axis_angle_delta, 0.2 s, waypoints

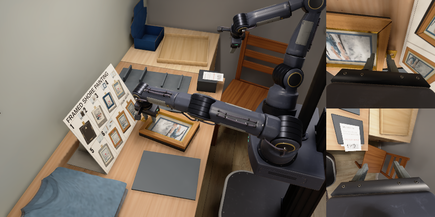R 355 -396 277, 15 -57 -81, 21 -78 59, 76. L 661 64 45, -4 -30 -95, 99 -16 1, 34. Base. Camera 256 1134 1080, 23 -73 -65, -95 -31 1

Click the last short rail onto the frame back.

right position: 0.0 0.0 0.0
left position: -0.6 0.5 2.0; rotation: 0.03 0.06 1.00 1.0
base: 0.0 0.0 0.0
